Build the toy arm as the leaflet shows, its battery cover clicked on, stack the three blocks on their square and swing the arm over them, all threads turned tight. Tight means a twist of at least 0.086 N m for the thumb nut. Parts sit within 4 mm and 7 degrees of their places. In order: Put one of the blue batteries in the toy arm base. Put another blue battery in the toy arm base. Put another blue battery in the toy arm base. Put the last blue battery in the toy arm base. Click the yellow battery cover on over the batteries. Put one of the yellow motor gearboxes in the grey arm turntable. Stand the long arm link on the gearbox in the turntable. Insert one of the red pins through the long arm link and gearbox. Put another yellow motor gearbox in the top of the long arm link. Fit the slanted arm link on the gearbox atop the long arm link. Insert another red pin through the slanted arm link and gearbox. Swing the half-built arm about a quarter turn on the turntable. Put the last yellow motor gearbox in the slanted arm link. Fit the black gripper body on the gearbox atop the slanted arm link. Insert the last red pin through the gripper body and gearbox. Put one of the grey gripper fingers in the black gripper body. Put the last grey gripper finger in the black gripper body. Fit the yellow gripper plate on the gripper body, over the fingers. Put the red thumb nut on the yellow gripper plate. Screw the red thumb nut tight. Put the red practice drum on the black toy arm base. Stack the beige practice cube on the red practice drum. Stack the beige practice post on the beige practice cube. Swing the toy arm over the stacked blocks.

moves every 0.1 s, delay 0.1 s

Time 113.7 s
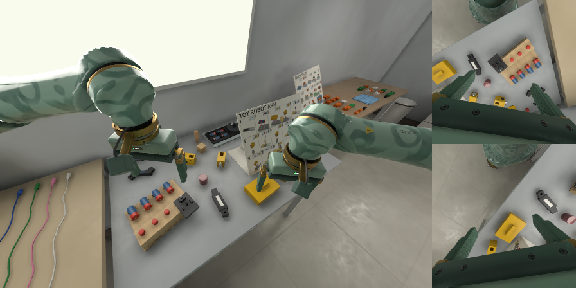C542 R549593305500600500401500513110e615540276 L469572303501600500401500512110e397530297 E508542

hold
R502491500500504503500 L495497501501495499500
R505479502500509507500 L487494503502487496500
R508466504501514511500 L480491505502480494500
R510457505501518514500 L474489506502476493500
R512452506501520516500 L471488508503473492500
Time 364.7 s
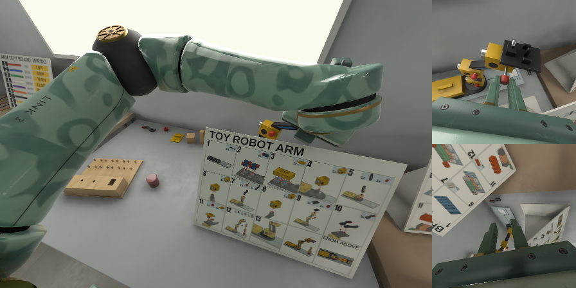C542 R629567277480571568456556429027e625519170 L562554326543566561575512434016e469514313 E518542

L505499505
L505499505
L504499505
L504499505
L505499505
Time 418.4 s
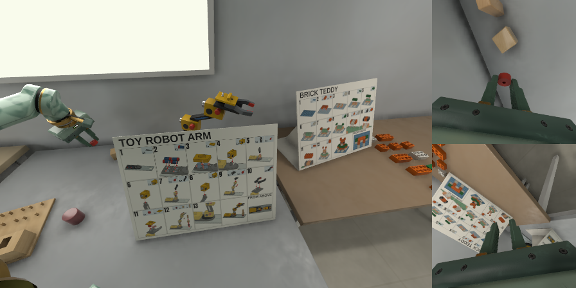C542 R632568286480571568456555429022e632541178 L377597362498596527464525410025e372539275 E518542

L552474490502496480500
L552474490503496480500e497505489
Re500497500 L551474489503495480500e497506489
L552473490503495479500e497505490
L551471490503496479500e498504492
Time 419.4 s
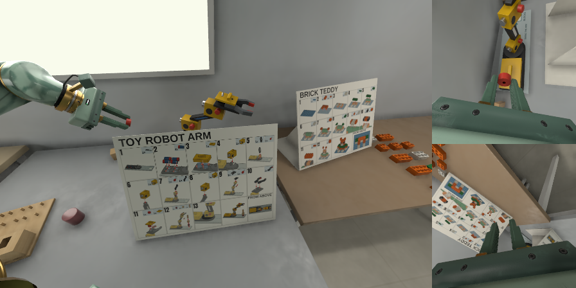C542 R632568286480571568456555429022e632540178 L430565352553574542511543410025e369542266 E518542

L515465498482479493500
L512462499481478494500
L511461499481478494500
L511462499481479494500
L512463500481479494500
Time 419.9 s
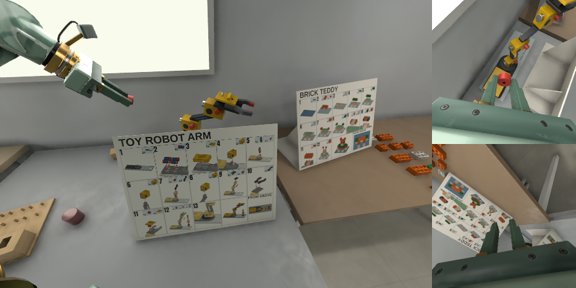C542 R632568286480571568456555429022e632540177 L438545351549580536551508414025e374532278 E518542

L515465500481479495500e518472520
L519470500482479495500e519471518
L522475500483478495500
L526482500484477497500
L529487501485476499500
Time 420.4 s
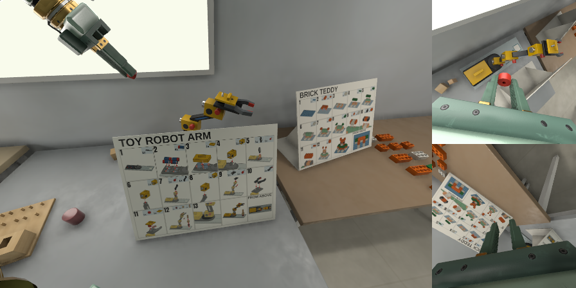C542 R632568286480571568456555429022e632540178 L448527351545586525580474445025e384518289 E518542

L534491501485475500500
L536495501486475500500
L538499501486475499500
L540500501486474499500
L540500501486475500500
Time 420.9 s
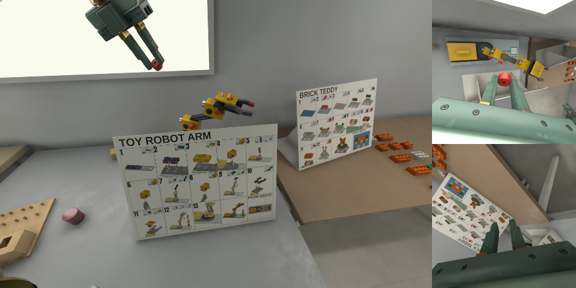C542 R632568286480571568456555429022e632540178 L467523352536592518593464497025e400508300 E518542

L541500501486475500500
L540501500486475499500e539488513
L540500500485475499500
L537501500486475499500
L535504500486475500500
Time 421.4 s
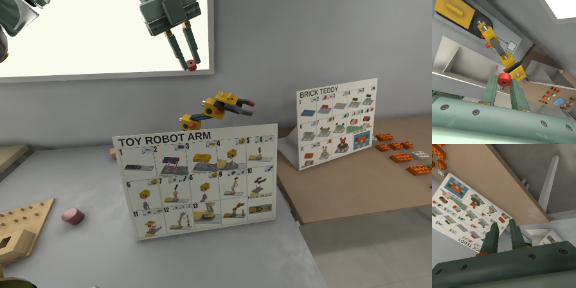C542 R632568286480571568456555429022e632540177 L489523352530595507582471550025e421501308 E518542

L537508501486474501500
L538512501487474502500
L535518500489475503500
L529522500490476504500
L521519500492481503500
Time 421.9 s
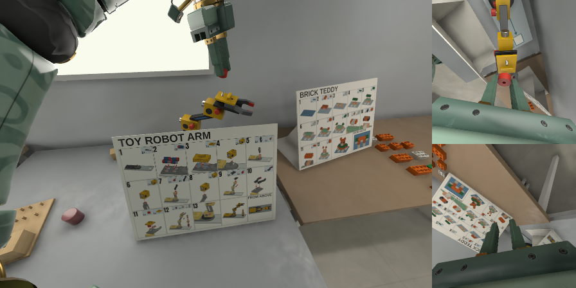C542 R632568286480571568456555429022e632540177 L509529353526596496547491588025e443502312 E518542

L514514500495487502500
L507507499497494501500
hold
hold
hold
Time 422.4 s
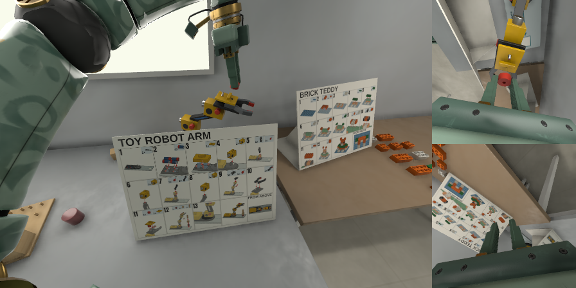C542 R632568286480571568456555429022e632540177 L516536353524597492528501596025e451505313 E518542

hold
L488500504501500499500
L477502507
L480506506
L489510503501500500500
L496511500
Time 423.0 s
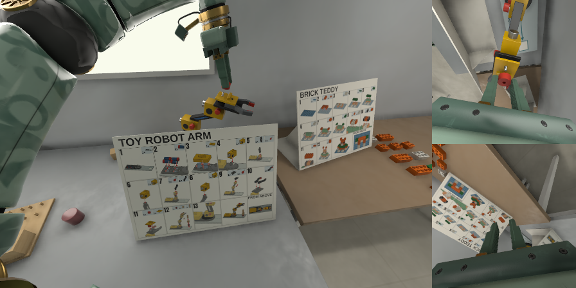C542 R632568286480571568456555429022e632540177 L510537355525597493528500596025e444506314 E518542

L498509499
L498505500
L499501500
hold
hold
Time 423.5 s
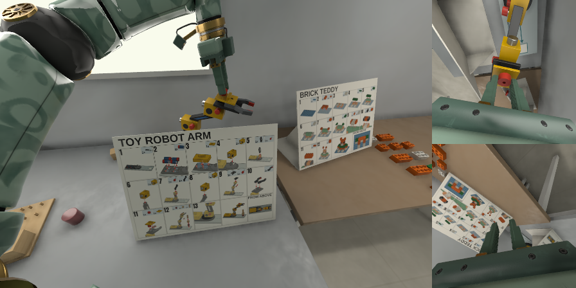C542 R632568286480571568456555429022e632540177 L508541356525597493528499596025e441508315 E518542

L499501499
L499503500
hold
hold
hold
L499502499
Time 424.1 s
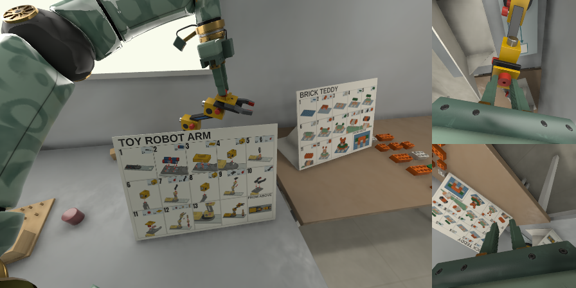C542 R632568286480571568456555429022e632540177 L508542356525597493528499596025e441509315 E518542

L499503499
hold
hold
L499502501500500500519
hold
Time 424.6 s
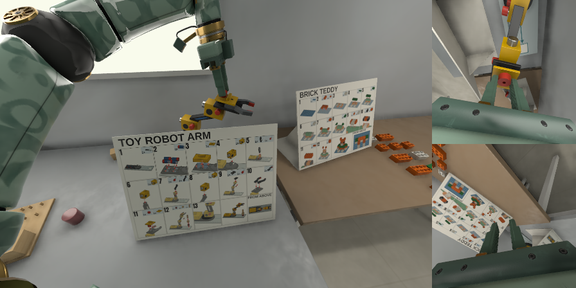C542 R632568286480571568456555429022e632540178 L508543356525597493528499596025e440509316 E518542

L498501500
hold
L500498499500500501500
L500499500500500503500
L499500500501500505500
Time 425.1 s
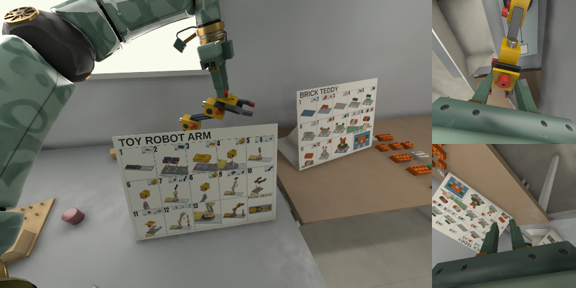C542 R632568286480571568456555429022e632540177 L508543356524597493528500596044e441509316 E518542

L499500499502500506500
L500499499502500506500
L500499500502500506500
L499499500502500506500
L499499499502500506500
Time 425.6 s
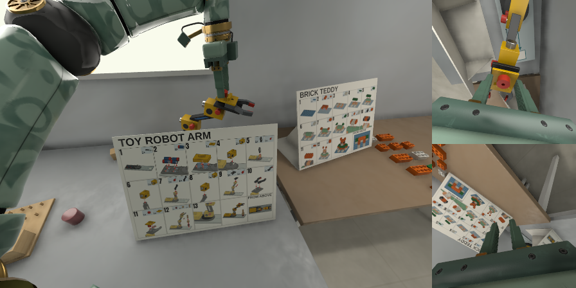C542 R632568286480571568456555429022e632540177 L508543356513599496528500596044e445506314 E518542

L500499499502500506500
L499499500502500506500
L499499500502500506500
L499499500502500506500
L500499499502500506500
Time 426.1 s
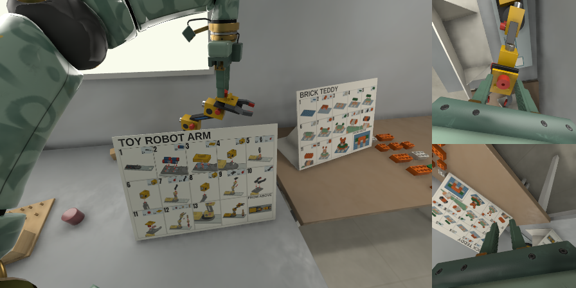C542 R632568286480571568456555429022e632540177 L508543356501600500528500596044e451504313 E518542

L500499499502500506500
L499499499502500506500
L499499500502500506500
L500499500502500506500
L499499500502500506500
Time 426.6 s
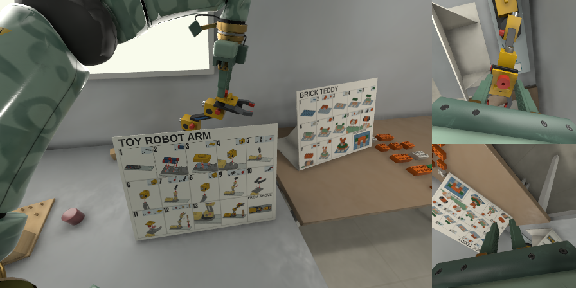C542 R632568286480571568456555429022e632540177 L508543356490599503528500596044e456502311 E518542

L499499499502500505500
L499499499501500503500
hold
hold
hold
L500497500503483500500
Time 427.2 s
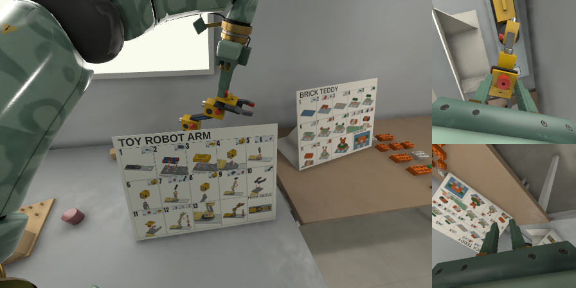C542 R632568286480571568456555429022e632540177 L507542356484599505528500596044e460501309 E518542

L501495499507465499500
L500499499508459498500
L498503500507462498500
L498503500504477499500
hold
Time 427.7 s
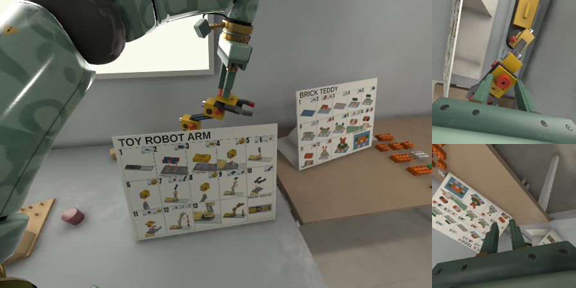C542 R632568286480571568456555429022e632540177 L507542356483598506473489596044e460501310 E518542

L500500499500499500500
hold
L500499500
L501498499
L502498498
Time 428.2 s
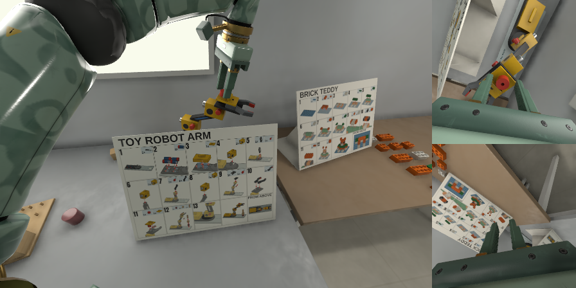C542 R632568286480571568456555429022e632540177 L508543356483598505466489594044e460501310 E518542

L502498499
hold
hold
hold
L500500499500500500497
hold
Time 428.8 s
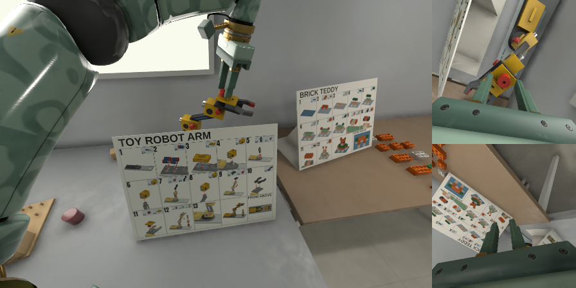C542 R632568286480571568456555429022e632540177 L508542356483598506466489594044e461501309 E518542

L499499499500500500497
L499499499
L500499500500500500497
L500500500
L500500499500500500497
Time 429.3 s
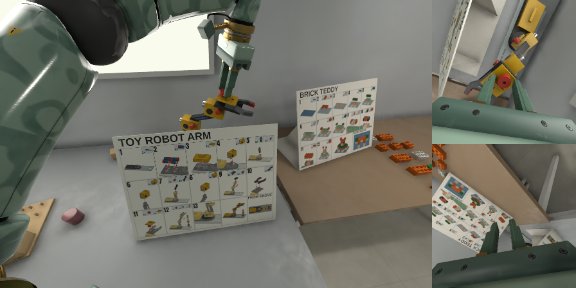C542 R632568286480571568456555429022e632540177 L508542356483598506466489594035e461501309 E518542

hold
L499499499500500500497
hold
L499499500500500500497
hold
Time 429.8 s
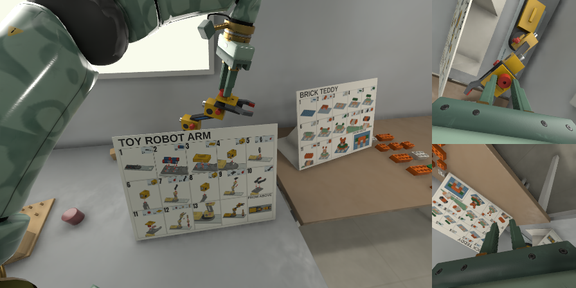C542 R632568286480571568456555429022e632540177 L508542355483598505467489594029e461501309 E518542

L500499499500500500497
hold
L500500499500500500497
hold
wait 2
L500499500496522501500
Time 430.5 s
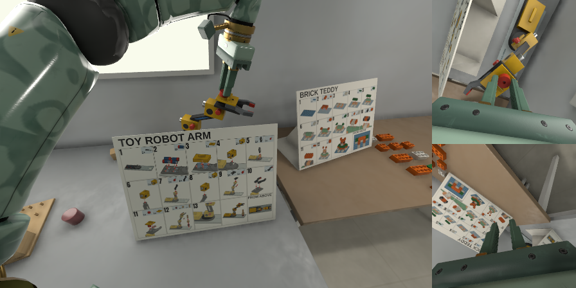C542 R632568286480571568456555429022e632540177 L508542355483598505467489594024e461501309 E518542

L500499500492545502500
L500499499490553502500
L499499499490553502500
L500499499490554502500
L500500499490553503500
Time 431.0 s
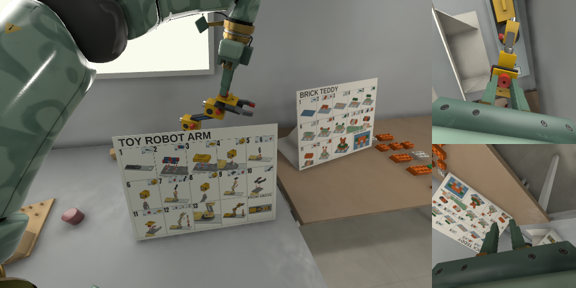C542 R632568286480571568456555429022e632540177 L508542356483598505539502592024e462500309 E518542

L500499499490553503500
L500499500490553502500
L499499500490553502500
L499499499490553502500
L500499499490553502500
